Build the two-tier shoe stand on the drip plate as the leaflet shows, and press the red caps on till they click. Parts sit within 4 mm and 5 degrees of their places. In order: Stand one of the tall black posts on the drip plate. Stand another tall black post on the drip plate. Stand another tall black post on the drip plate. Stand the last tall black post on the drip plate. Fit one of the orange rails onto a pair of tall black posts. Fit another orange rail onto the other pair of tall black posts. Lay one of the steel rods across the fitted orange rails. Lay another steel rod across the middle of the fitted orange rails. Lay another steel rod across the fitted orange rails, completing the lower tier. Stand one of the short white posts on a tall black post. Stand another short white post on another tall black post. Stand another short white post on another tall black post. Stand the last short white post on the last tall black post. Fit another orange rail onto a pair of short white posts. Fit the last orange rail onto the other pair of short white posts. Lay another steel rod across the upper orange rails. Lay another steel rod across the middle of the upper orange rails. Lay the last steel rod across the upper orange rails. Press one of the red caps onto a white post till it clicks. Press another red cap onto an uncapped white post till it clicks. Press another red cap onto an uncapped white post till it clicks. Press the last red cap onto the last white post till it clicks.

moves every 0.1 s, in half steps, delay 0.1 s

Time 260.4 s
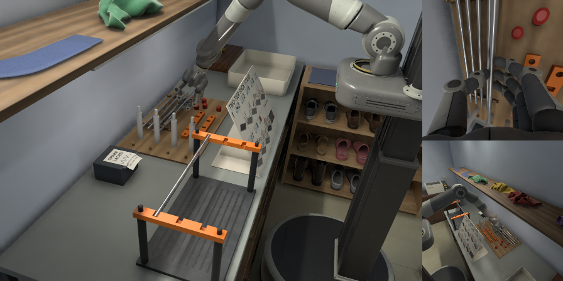C533 R477685611465593512588537470006t500483676i530512678m500512678r470512678e554546565

R502488490499500503500
R505472481497500503500
R510452469496500506500
R514438457494500507500
R512426447494500507500
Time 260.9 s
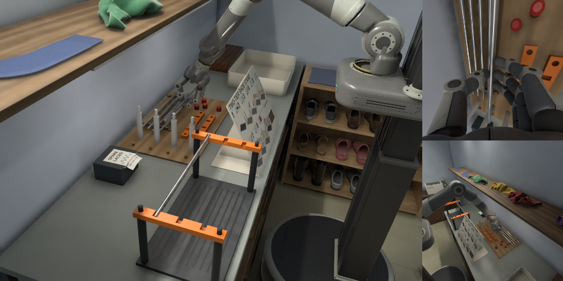C533 R479676604461591510586540469006t500483676i530512678m500512678r470512678e559536565

R510422439495500509500
R508426429495502509500
R511430425497502508500
R511436416499500507500
R513442416501498506500
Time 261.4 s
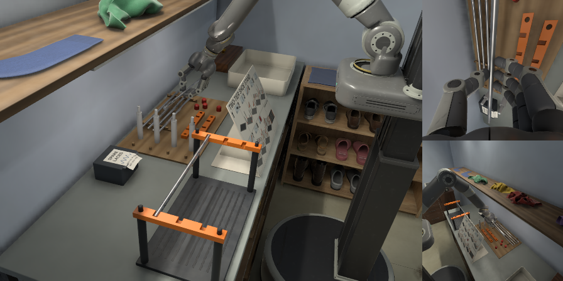C533 R481656584453588508582547467006t500483676i530512678m500512678r470512678e570516559

R513448411502498505500
R514452408502498505500
R515456406502500505500
R518460407505500507500
R519462404505498507500
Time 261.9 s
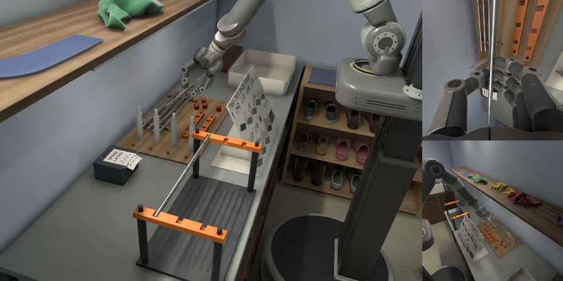C533 R485643559448585510579553470006t500483676i530512678m500512678r470512678e580504546

R518464402504498505500
R516466403505498502500
R517468399506498504500e529480417
R517468394506498504500e532482434
R518472402505500502500e530486443
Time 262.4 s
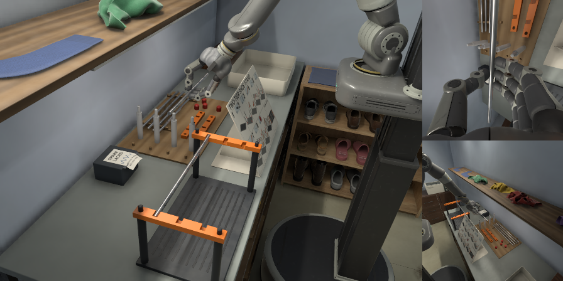C533 R490633532444582513578557474006t500483676i530512678m500512678r470512678e589498526

R514474402505500502500e526492456
R513476400505500502500e524494461
R514478398505500502500e518498461
R515482395505498502500
R513488396505498502500
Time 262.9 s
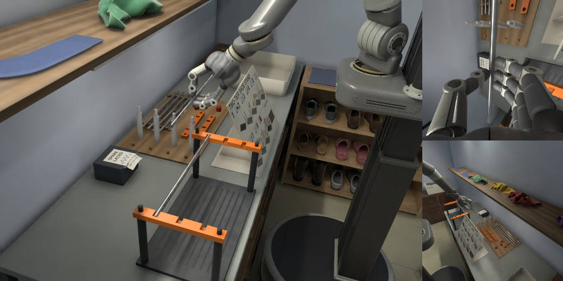C533 R494627504442580517577560477006t500483676i530512678m500512678r470512678e594496515

R514492398504500500500
R516496397503500501500
R516502397503500503500
R516508397
R516514397501502502500
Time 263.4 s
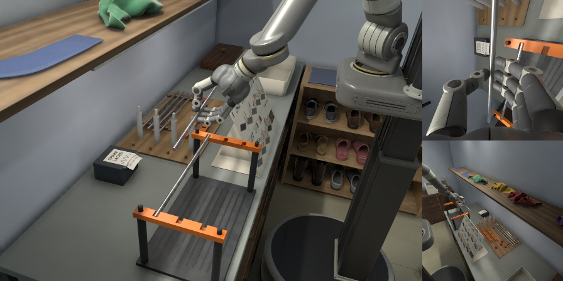C533 R498626476441578520576562479006t500483676i530512678m500512678r470512678e593500503

R517524401
R519534404499502503500
R519542409497502503500
R517550418496502502500
R513552435496502502500
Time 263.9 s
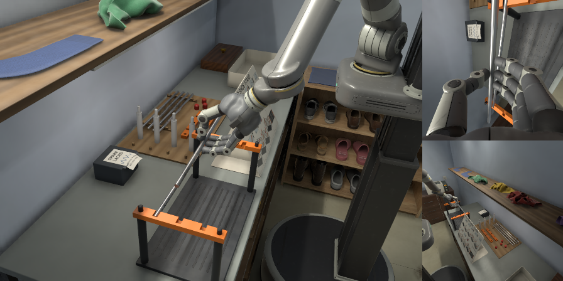C533 R503637450441578520574563477006t500483676i530512678m500512678r470512678e589511488

R509552455
R506544473
R503532488498500501500
R500518496
R500510500
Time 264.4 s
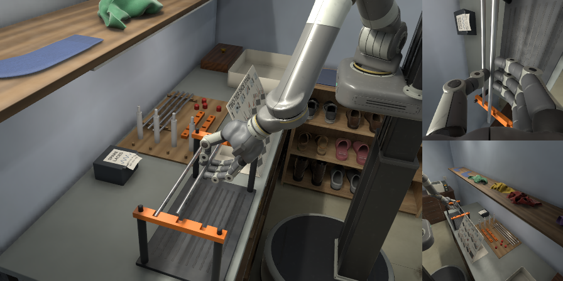C533 R505647442440578520573563475006t500483676i530512678m500512678r470512678e587519480

R501504502
R501502502
hold
hold
R504510505504500498500
R506520508507500497500
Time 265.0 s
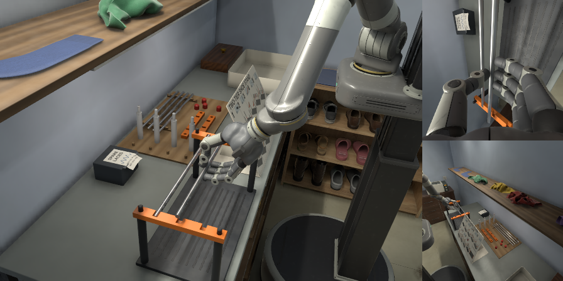C533 R505648443440578520574563475006t500483676i530512678m500512678r470512678e586520479

R504522505
R500518500
R498510495
R498504490
R499504492498502501500
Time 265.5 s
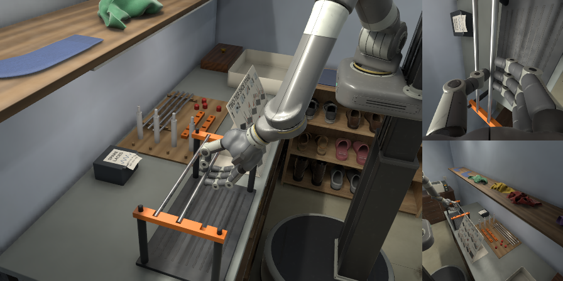C533 R505653443441578522574563477006t500483676i530512678m500512678r470512678e585523477

R499506498
R502508504496500502500
R502508504
R502506504
hold
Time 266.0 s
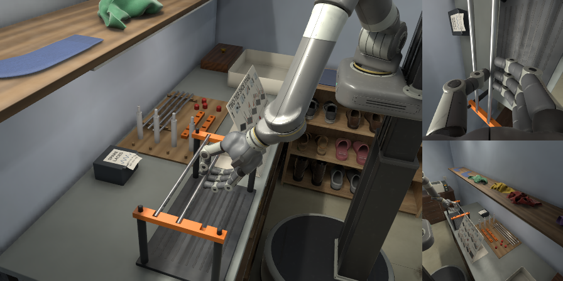C533 R505654443441578521574563475006t500482676i530512678m500512678r470512678e585524477

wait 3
R500502500t500509496i500496499r500495498
Rt500504498i500498499m500498499r500498499
R502500499t500499500i500501500m500501500r500501500
R504498500t500498500i500502500m500502500r500502500
R510488498t500497500i500503500m500503500r500503500
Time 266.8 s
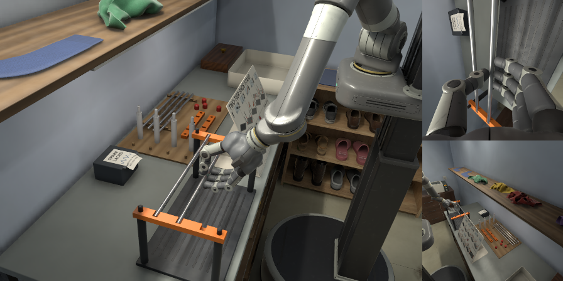C533 R505654442441578521574563475008t500481676i530512678m500512678r470512678e585524477

R519474494t500496500i500504500m500504500r500504500
R527462492t500496500i500508500m500508500r500508500
R533458494
R528454503499500498500
R521452517
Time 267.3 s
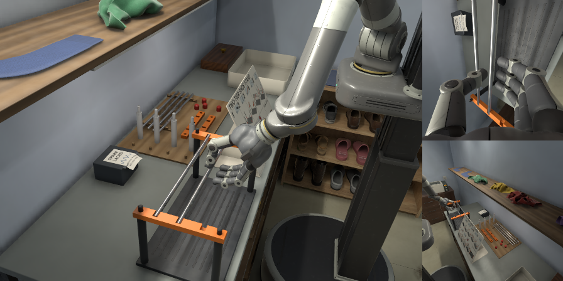C533 R512646441441578521574563475020t500476676i530520678m500520678r470520678e591516480

R508452538498500496500
R497456558
R484460577498502495500
R474464590498502495500
R468472595499500494500
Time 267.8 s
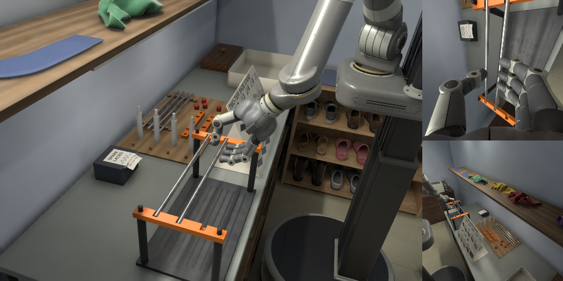C533 R511634455443580519576560474022t500476676i530521678m500521678r470521678e594504494

R465476599499500492500
R465480599499500492500
R463484599499500494500
R465488599498502495500
R465490599498502495500
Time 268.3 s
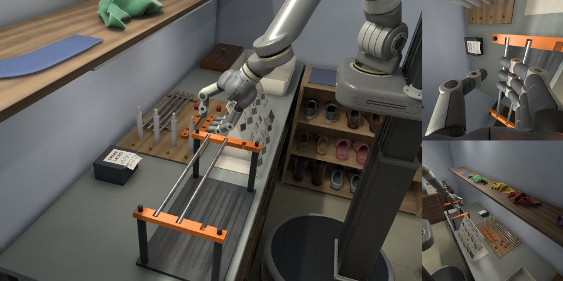C533 R502628482448584518579555473022t500476676i530521678m500521678r470521678e593498510

R468494601499500494500
R471500602499500494500
R475510603498502495500
R481518600498502495500
R487526600498500496500
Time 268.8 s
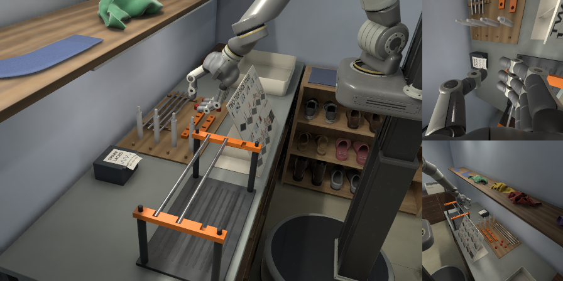C533 R494629510454587517582549472022t500476676i530521678m500521678r470521678e590497523

R489532599499500498500
R487534600498500496500
R484536599
R482536598499500498500
R484536597498500496500
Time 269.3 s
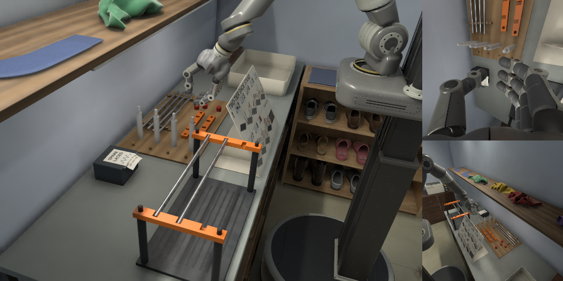C533 R490638537456589516584546471022t500476676i530521678m500521678r470521678e582502535

R481536596
R482538598499500498500
R481538596498500496500
R480538594
R479540597499500498500
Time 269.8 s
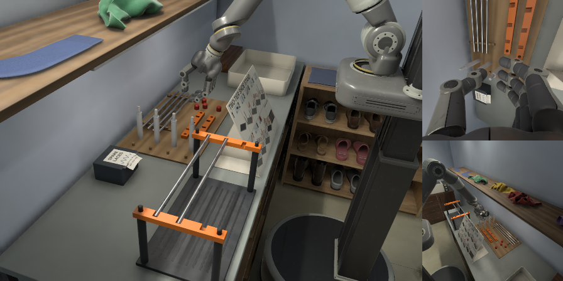C533 R485649564460590515585543471022t500476676i530521678m500521678r470521678e575511555

R480540594498498496500
R480542594
R478544595499500498500
R478548590499500498500
R480550588499500498500
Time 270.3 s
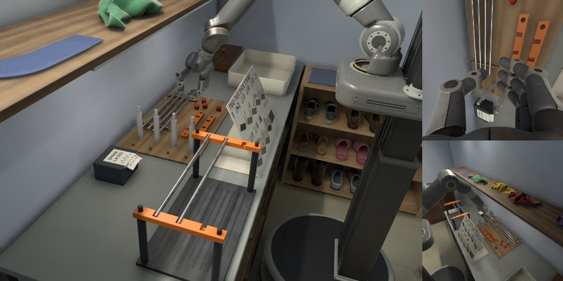C533 R479661590462592513587540471022t500476676i530521678m500521678r470521678e572526578

R480556583499500498500
R479560577499500498500
R483562560499500498500
R485558541
R491546524
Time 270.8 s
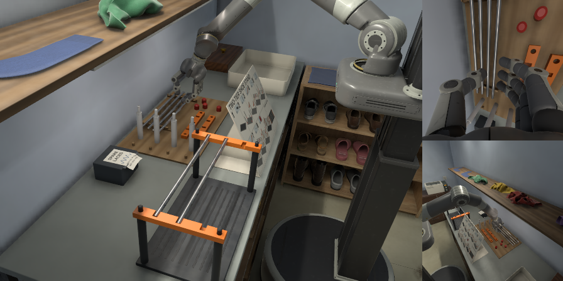C533 R474677610465593512588537470022t500476676i530521678m500521678r470521678e570547593

R493534510
R497522503
R500512500
R500504500
hold
